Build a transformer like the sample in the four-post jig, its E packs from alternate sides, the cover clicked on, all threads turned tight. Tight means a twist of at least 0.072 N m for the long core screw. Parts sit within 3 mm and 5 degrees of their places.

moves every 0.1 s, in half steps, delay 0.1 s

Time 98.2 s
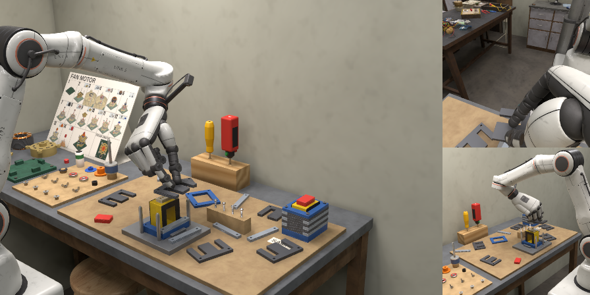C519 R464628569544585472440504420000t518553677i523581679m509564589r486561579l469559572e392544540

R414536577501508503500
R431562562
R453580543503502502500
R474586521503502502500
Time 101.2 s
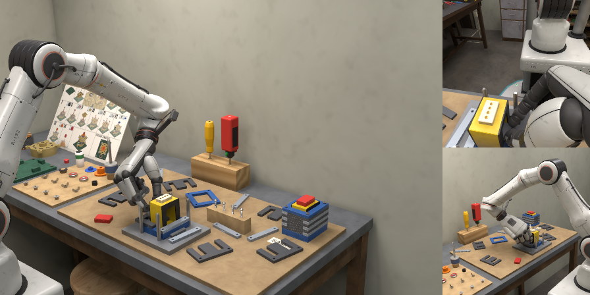C519 R452655581540584463426506433000t519553677i524580679m509564589r486561579l469559572e398554554

Rt502500499i499499498m500499505r500498506l501497508
Rt502493500i498506500m500498513r500495510l501498508
Rt502492500i498507500m500499508r500497510l501498509
Rt502492500i499507500r500499507
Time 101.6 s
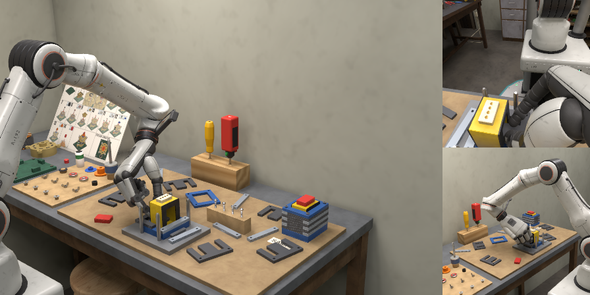C519 R452655580540584463426506433001t520551676i522584678m509562599r486557588l469557580e398553554

R501498498t502493501i500502500m500500503r500500503
Rm500500503r500500502l500500502
Rm500500503l500500501
R501492498t503498500m500500503
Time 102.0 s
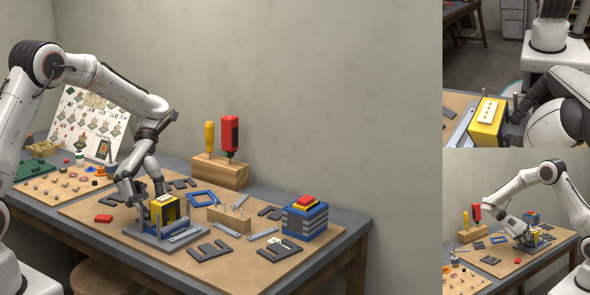C519 R452655581540584463426506433010t520544677i522588678m509562603r486557593l470556585e398553554

R497486501500498500500
R484488513497488505500
R468498527495478508500
R461506534496484507500t500502500
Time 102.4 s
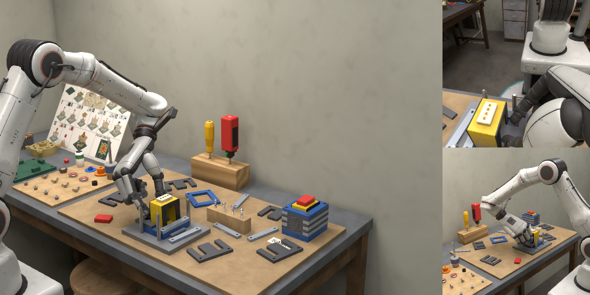C519 R451653582540584464429504430011t523543676i522588678m509562606r486557594l470556585e397553554

R463510531t499503500
R479518517
R494524501t499501500
R507518490
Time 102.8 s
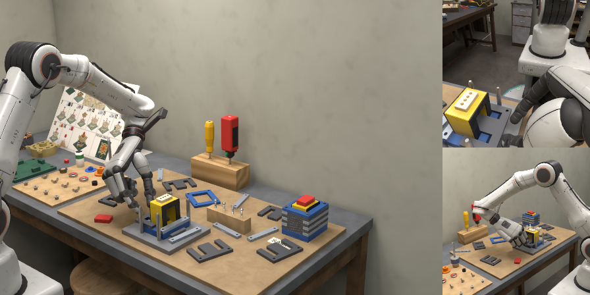C519 R444655589540585465434501425009t522545676i522588678m509562606r486557594l470556585e395555559

R514504485
R510498488
R504498493
hold
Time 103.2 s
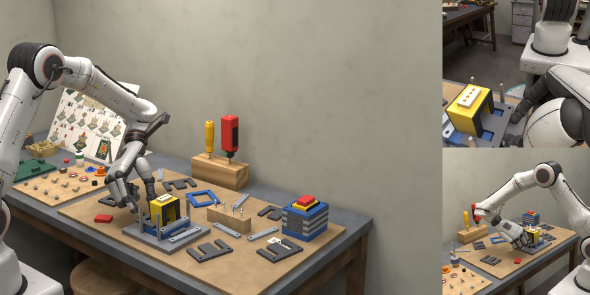C519 R446658587540585465434501425008t521545676i522587678m509562606r486557594l470556585e396555558

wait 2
R496496502t500498500i499502499
R492492505i499503499
R494486501503500502500
R499476497506498506500t500497500i499504501
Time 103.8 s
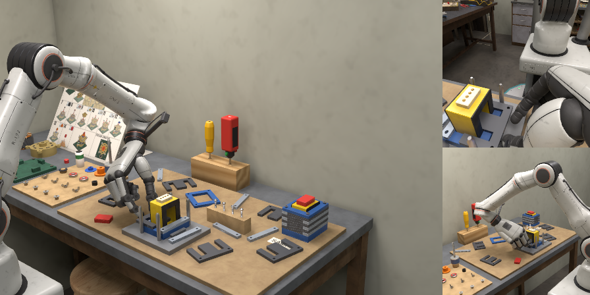C519 R445657588540585466434501425011t521544676i522589677m509562606r486557594l470556585e395555558

R504448493512498515500t500491500i500509501
R508422491517494521500t500487500i500513500
R518408480516478523500t500484500i500516500
R528412468513456520500t500483500i499517500
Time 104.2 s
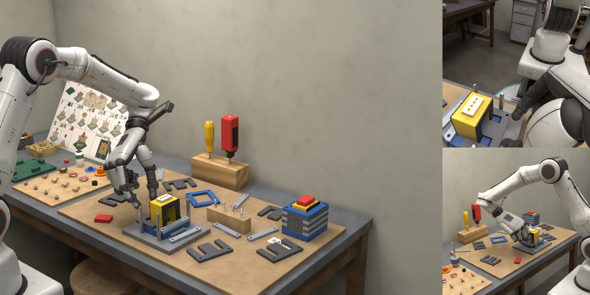C519 R445647587532591474436501423024t521535677i522598678m509562606r486557594l470556585e394550551

R538436456507432514500t500486500i499513500
R545464448501414506500i500508500
R553484444497404501500
R553492444497402501500
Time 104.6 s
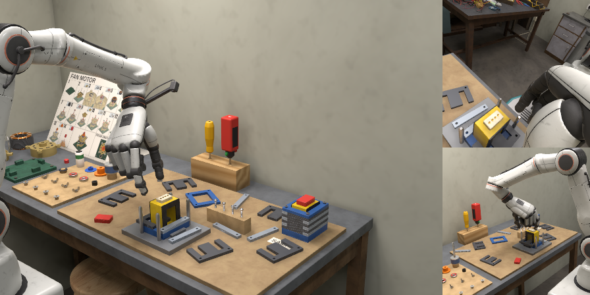C519 R454634579529596498487502401051t521517677i521616678m509562606r486557594l470556585e381539529

R551496447497406501500
R550498449498410499500
R545498453498418499500
R541498460498424499500
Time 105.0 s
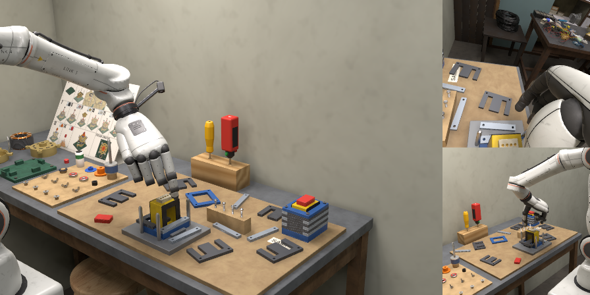C519 R464633570524596514546502411052t521516677i521617678m509562606r486557594l470556585e371536512

R537498465499426497500
R526500474499432497500
R515500484499440497500
R511500490499446497500
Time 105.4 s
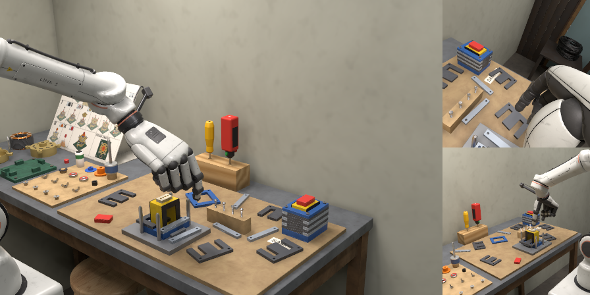C519 R472633563511596525588502453052t521516677i521617678m509562606r486557594l470556585e355537500

R507498493501454498500
R505498496501458498500
R504498498501464498500
R504500498501466498500
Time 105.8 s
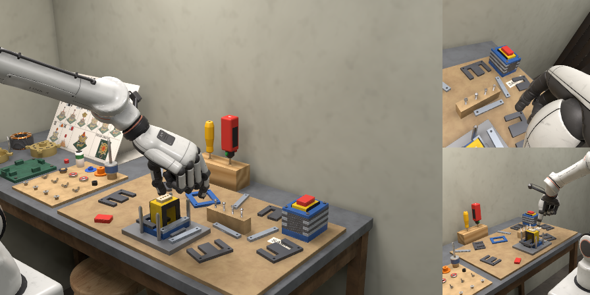C519 R473633563503596527599501486052t521516677i521617678m509562606r486557594l470556585e351538501

R504500498501468498500
R504500498500470500500
R503500499500468500500
R503500499502468501500
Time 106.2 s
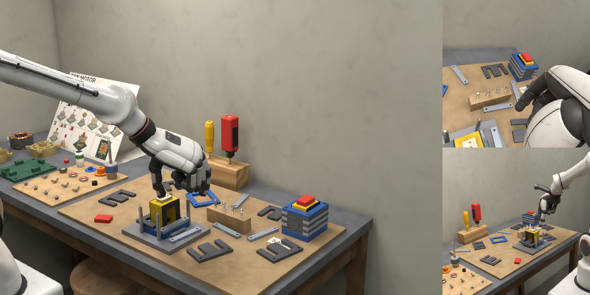C519 R473633562496596527599501510052t521516677i521617678m509562606r486557594l470556585e353537504

R503500499502466501500
R504502501500464500500
R503506499502460501500
R503510499504458501500
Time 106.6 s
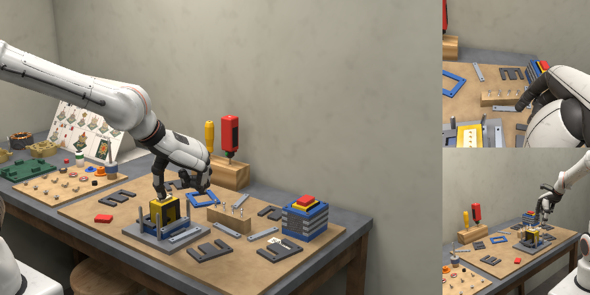C519 R474633562490596525595501532052t521516677i521617678m509562606r486557594l470556585e357537507

R503526499508456505500
R506546499513456509500
R507568497520464513500
R505580496524480518500
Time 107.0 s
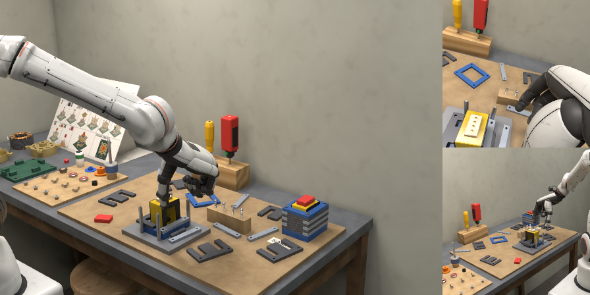C519 R474639563479595525579501561052t521516677i521617678m509562606r486557594l470556585e372536510

R502576494521492519500
R501550496513498513500
R498522499506500506500
hold
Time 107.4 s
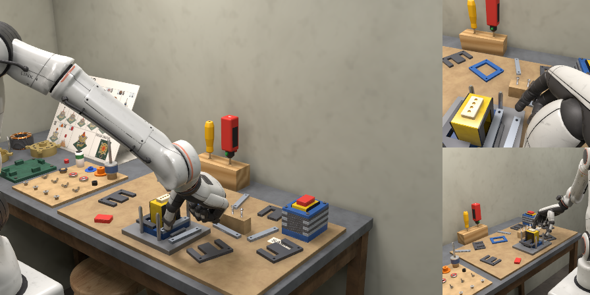C519 R474653562466587535573500569052t521516677i521617678m509562606r486557594l470556585e392539510

R498500499
hold
R498500499
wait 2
R497500501
hold
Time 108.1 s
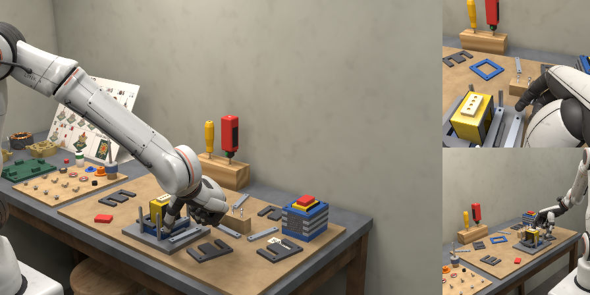C519 R474654562465587536573501569052t521516677i521617678m509562606r486557594l470556585e393539510

hold
hold
R502516501502500501500
R504532501
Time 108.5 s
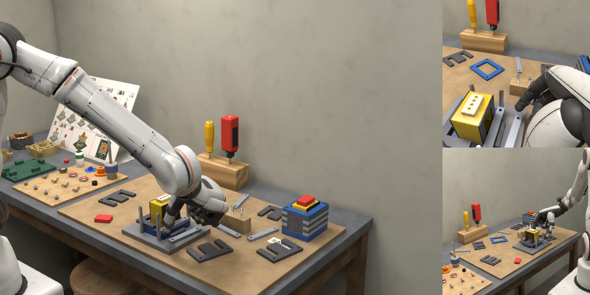C519 R474654562466587536573500569052t521516677i521617678m509562606r486557594l470556585e393539510

R503532499
R500518500
hold
R498502499
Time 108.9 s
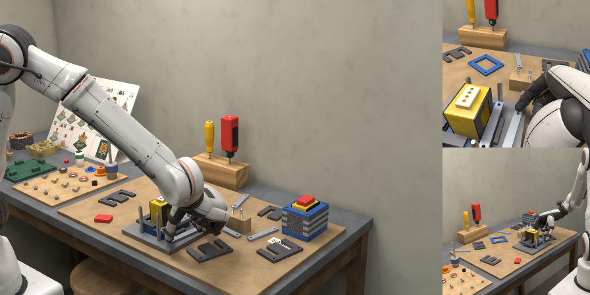C519 R475659563465586537573500569052t521516677i522617678m509562606r486557594l470556585e398541511

hold
Rt500506500i500497500
Rt500508500i500495500
hold
Rt499505500i500495500
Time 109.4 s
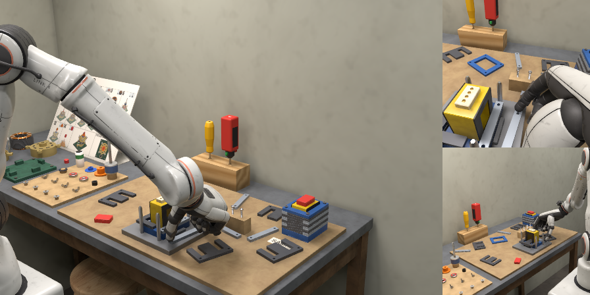C519 R475659563465586537573500569047t522521677i522615678m509562606r486557594l470556585e398541510

Rt499499500
Ri500495500
Ri499495500
Ri499495500
Ri499495500
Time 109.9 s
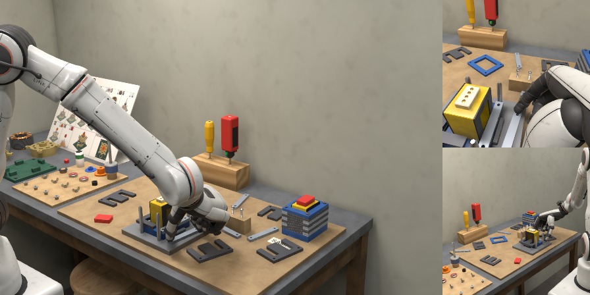C519 R475659563465586537573500569046t522519677i521611678m509562606r486557594l470556585e398541510

Ri500495500
Ri500494500
Rt499504500i500497500
Rt500511499i501490498m500500497r500501497l501500498
Rt500518498i501484497m500499495r500500496l501500496
Rt501520498i502481497r500500496
Rm500500495r500500496l501501496
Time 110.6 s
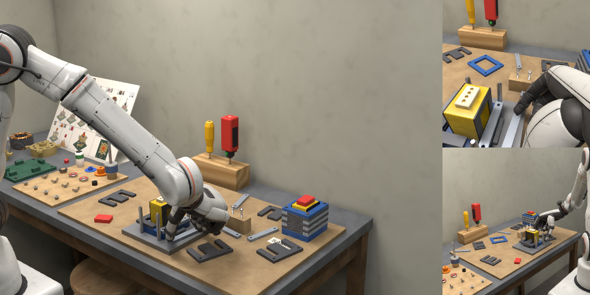C519 R475659563465586537573500568046t522519677i522609678m509562603r486557591l470556583e398541510

Rm500500495r500500496l501501496
Rt500520497m500500496r500501496
Rm500500496r500501496l500501497
R497502501m500500496r499501496l500501497
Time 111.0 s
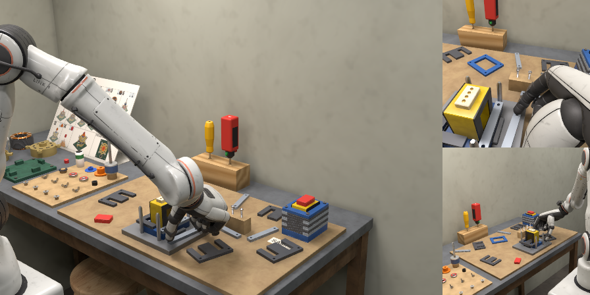C519 R475659562465586537573500569045t522519677i522609678m509562597r486557586l470557578e398541510

R497498501m500500496r499501496l500501497
R497492501m500501496l500501497
R499484502497500498500
R499472502493500493500m500502498r500502498l500501498
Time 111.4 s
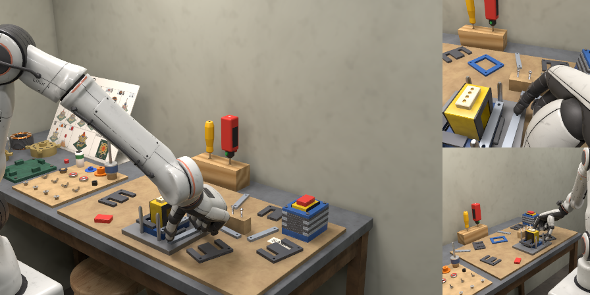C519 R475659563465586537573500568045t522519677i522609678m509562591r486558581l469558574e396540511

R496444502485500486500
R495416504481504481500
R495400504479516481500m500500499r499502499
R493404503481530485500
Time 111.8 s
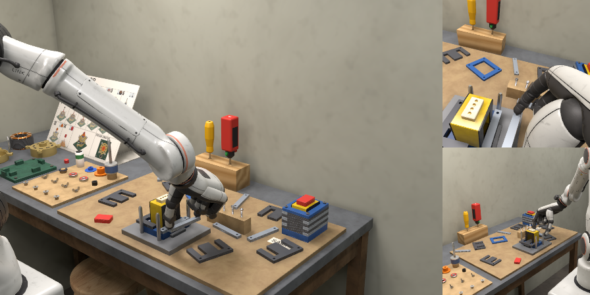C519 R475646563476593528575500566046t522519677i522609678m509564590r486560579l469559572e377536511

R494424501487540491500
R496454499492544497500
R496474499497544501500
R497486501498542499500
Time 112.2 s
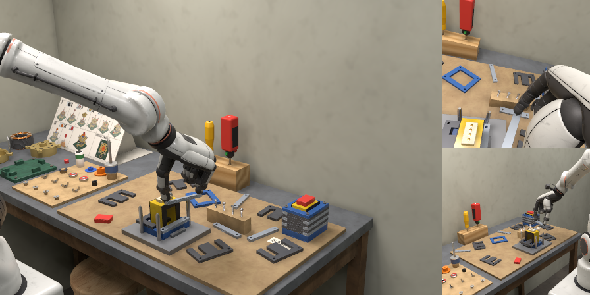C519 R474632563488596525591501541046t522519677i522609678m509564589r485561579l469559572e358536507

R498494499498538499500
R497498501500534500500
R496500499500534500500
R497500501498532499500
